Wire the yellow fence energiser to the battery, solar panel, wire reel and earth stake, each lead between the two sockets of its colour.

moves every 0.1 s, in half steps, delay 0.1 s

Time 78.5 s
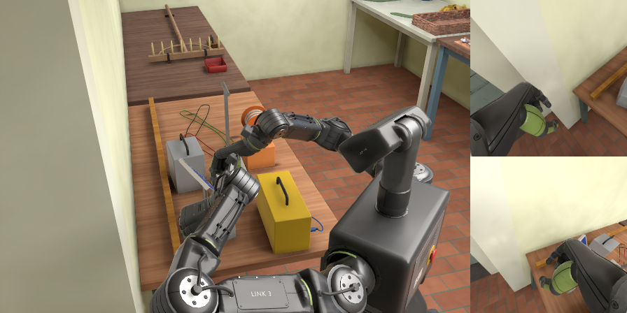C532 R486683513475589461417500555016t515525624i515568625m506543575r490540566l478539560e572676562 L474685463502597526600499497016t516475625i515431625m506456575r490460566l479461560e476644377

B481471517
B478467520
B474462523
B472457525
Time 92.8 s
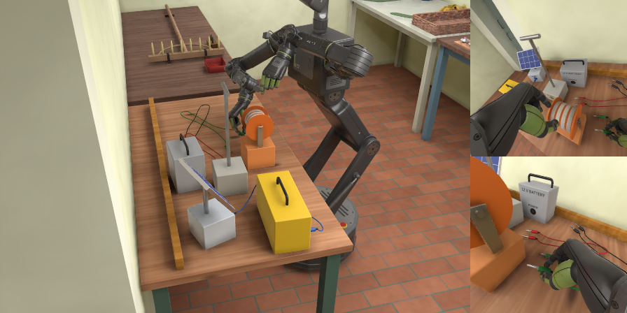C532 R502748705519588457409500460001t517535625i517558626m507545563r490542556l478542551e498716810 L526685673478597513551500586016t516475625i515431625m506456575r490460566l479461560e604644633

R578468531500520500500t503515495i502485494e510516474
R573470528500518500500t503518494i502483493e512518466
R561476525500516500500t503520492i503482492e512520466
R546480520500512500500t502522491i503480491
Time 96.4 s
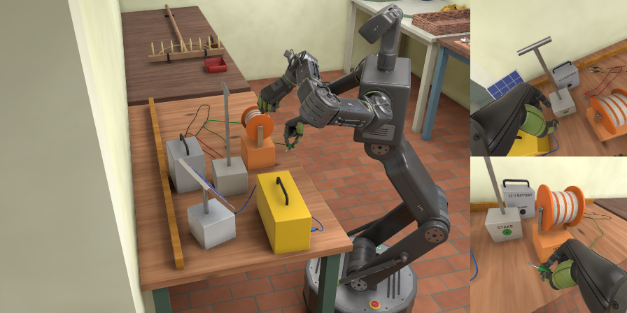C532 R551740657476588459414500550001t517535625i516557625m507545563r490543556l478542551e596723738 L526685626493597525596500527016t516475625i515431625m506456575r490460566l479461560e556644545

B492532472
B493526477
B495520482
B496515487
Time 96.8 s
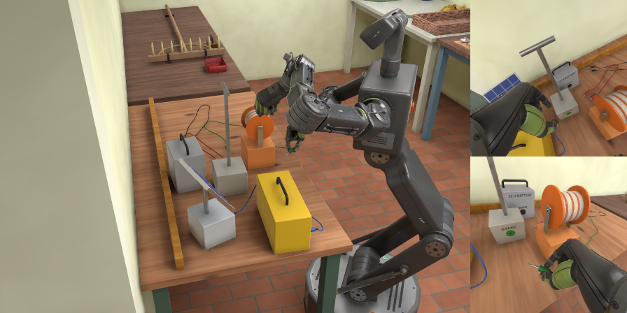C532 R551740650473588461418500557001t517535625i516557625m507545563r490543556l478542551e603723726 L523685621495597526598500520016t516475625i515431625m506456575r490460566l479461560e546644538

B498508493
hold
hold
hold
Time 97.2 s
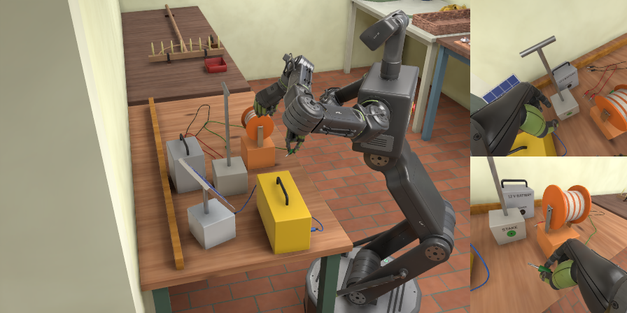C532 R551740649473588462419500559001t517535625i516557625m507545563r490543556l478542551e605723723 L523685620496597526598500518016t516475625i515431625m506456575r490460566l479461560e543644536

hold
R501498498502500501500
R501498498
hold
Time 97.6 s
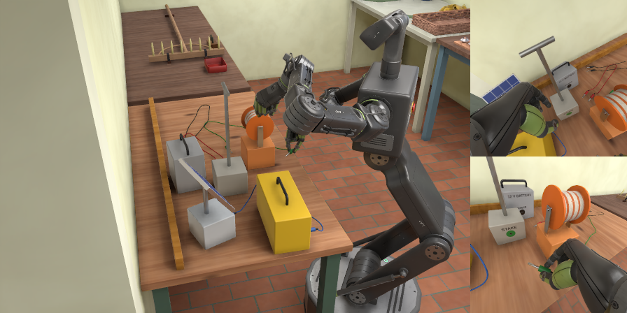C532 R551740649472588462419500559001t517535625i516557625m507545563r490543556l478542551e604723723 L523685620496597526598500518016t516475625i515431625m506456575r490460566l479461560e544644535

hold
R494498495495508496500 L508482488503500495500
R482500487491518491500 L513462473507498486500
R475500477488524488500 L518442453513496477500
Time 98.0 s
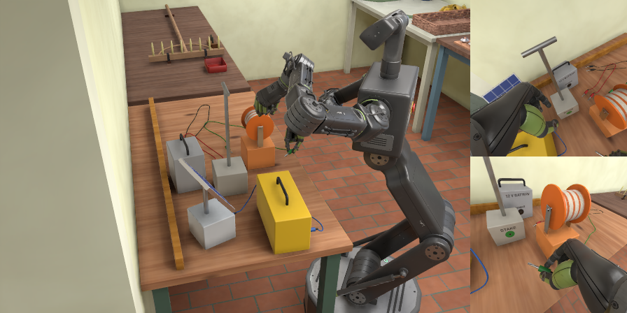C532 R550740649473588461421503562001t517535625i516557625m507545563r490543556l478542551e604723721 L524682618499596527598496518016t516475625i515431625m506456575r490460566l479461560e544645534

R472500476486526487500 L523430442516496472500
R469500476484526488500e475508455 L524424436516496470500
R470502479482528487500e473498463 L523424438517494468500
R472502480483528490500e471490468 L515436445515494467500
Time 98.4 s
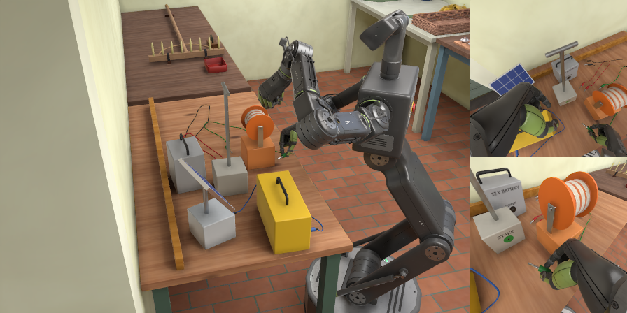C532 R543741643474586457436518575001t517535625i516557625m507545563r490543556l478542551e598726711 L529667606517590539594474520016t516475625i515431625m506456575r490460566l479461560e551649524

R470500479483528490500e469486472 L501458456515494467500
R470500479482528491500e473484474 L476500475511492472500
R470502479480528491500e476484475 L454540494507494477500
R470504479479526492500e480488477 L444566511504496482500
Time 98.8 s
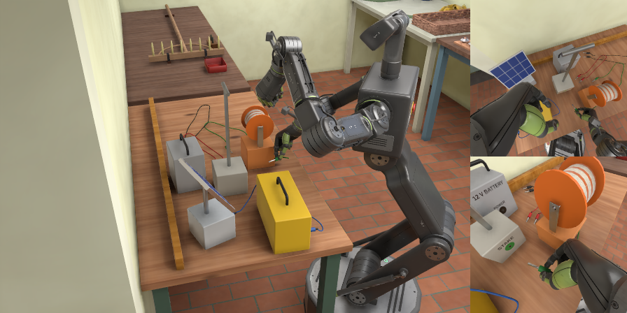C532 R536741638470582451455533583001t517535625i516557625m507545563r490543556l478542551e592723704 L526662598534580549585451521016t516475625i515431625m506456575r490460566l479461560e554653519

R471506482479526492500e488498474 L439580522503496488500
R469516485477522493500e499512475 L439582526502498490500
R465526490473520492500e507520481 L440582525502498490500
R461534493471516491500t501512496i502489496e511520485 L440584525502496492500
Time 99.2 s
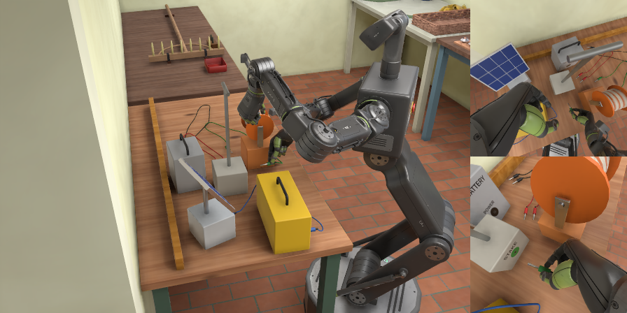C532 R528745633466575443473550582001t517535625i516557625m507545563r490543556l478542551e590723699 L513679602542575552579442521016t516475625i515431625m506456575r490460566l479461560e551657521

R460538496473512492500t501511497i502490497 L439582526502496492500
R463534498482506496500t501513496i502488496 L437582525502498492500
R470524497t501515495i502486495e494496495 L437584525502498490500
R484510497497502501500t502517494i503483493e489490499 L437584525502496490500
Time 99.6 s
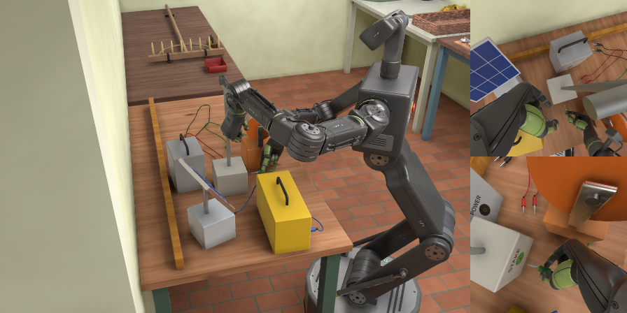C532 R519752632465567434482564575001t517535625i516558625m507545563r490543556l478542551e592727696 L499698607546570554574436521016t516475625i515431625m506456575r490460566l479461560e545660526

Rt501510497i501490497 L439584526502496490500
Rm500501500 L439582526502498492500e460518556
L439582526502498492500e458524564
Rt502510497i502489496 L439582526502496490500e459532572
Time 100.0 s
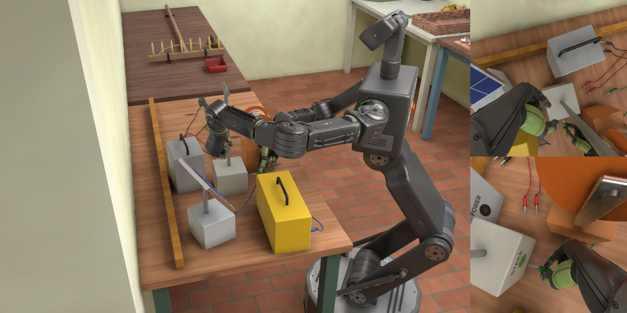C532 R518753632464566434483564574001t516535625i516558626m507545563r490543556l478542551e591725697 L484717612551566556568430521016t516475625i515431625m506456575r490460566l479461560e536664537

L440584525502496490500
L446580525503498493500
L461572526503498495500
L491550524502498496500
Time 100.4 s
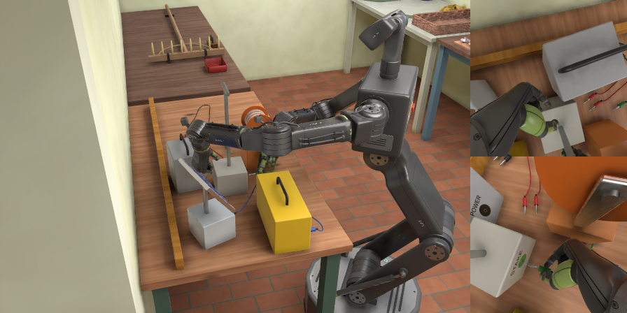C532 R518753632465567434483564575001t517535625i516558626m507545563r490543556l478542551e591725697 L472735618555560558562424520016t516475625i515431625m506456575r490460566l479461560e528673553

R504496502 L515526520
L516508512
hold
L504498502
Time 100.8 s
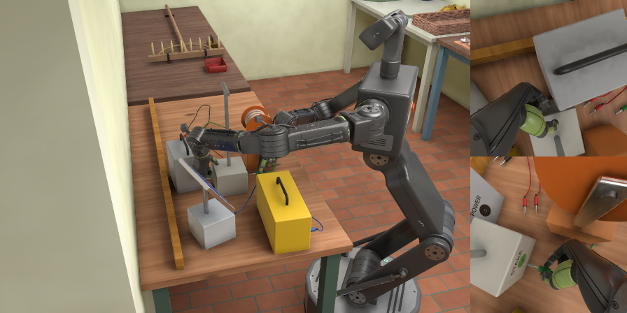C532 R518753632464566434482564575001t517535625i516558626m507545563r490543556l478542551e591725697 L472741621555560559561423520016t516475625i515431625m506456575r490460566l479461560e527678557

hold
hold
hold
R491496500502506496500 L504496500
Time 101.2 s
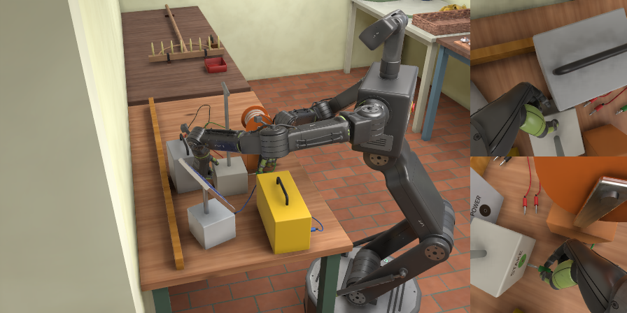C532 R518753632465566434482564575001t517535625i516558626m507545563r490543556l478542551e591725697 L472741621555560559561424521016t516475625i515431625m506456575r490460566l479461560e527678558

R481492498502510492500e475476484
R478492496501508494500e472470489 L506496501
R479496497e478474494 L508498502
R481498498e483478494 L510496502
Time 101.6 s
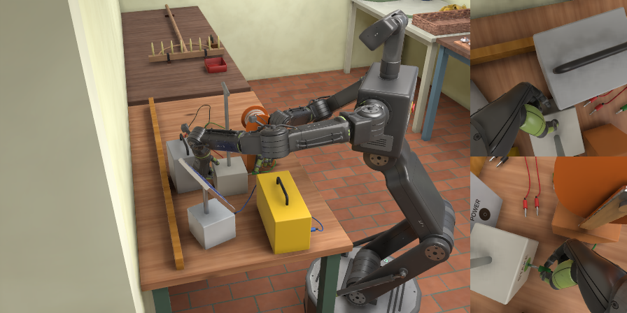C532 R514752631464568437489564576001t517535625i516558626m507545563r490543556l478542551e587721694 L473741621555560559561424521016t516475625i515431625m506456575r490460566l479461560e527678557

R480498500e484478492 L512496503
R479498497e484478492 L512496503
R476496495t504512496i502488496e483476490 L510498502
R477500493t503510497i501492497e484478488 L511500501
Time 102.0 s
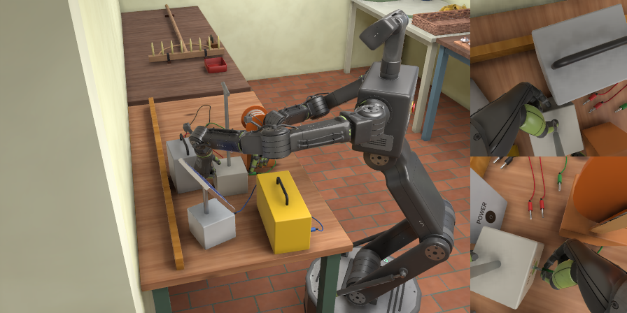C532 R509752631464568437489564576000t516537624i517554624m507545563r490543556l478542551e584717694 L474741621555560559561424521017t516475625i515430626m506456575r490460566l479461560e527677556

R478502494t502504499i499498500m500499502r500499502l501499502e485480489 L513500502i500502500
R489502495t498502499i500499499m500499504r500499503l501499503
Rt498501500i500499500r500499503 L512498503
Rm500499503r500499503l500499502 Li499504499
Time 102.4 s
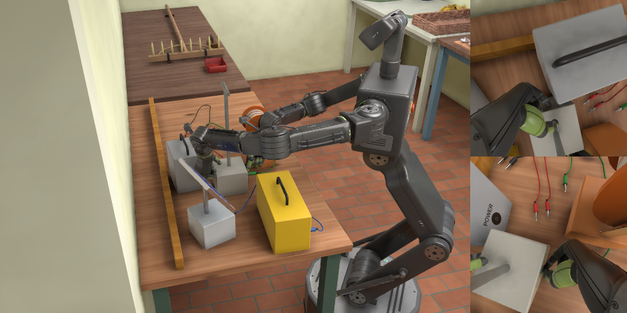C532 R505752630464568437489564576000t516542622i517552624m507544565r490542558l479541553e581713692 L475741621554560559562424521018t516475625i516429626m506456575r490460566l479461560e527677554

Rt499502500i500496499l500499502
Rt500504499i501495498 Li499505499
Rt500505498i501494498l501500500 L504500502i499506499
R503498499t500506498r500500499e494490499 L500500500
Rt500500499i500499499m500500501r500500501l501500500e492484503 L497498501i500506499
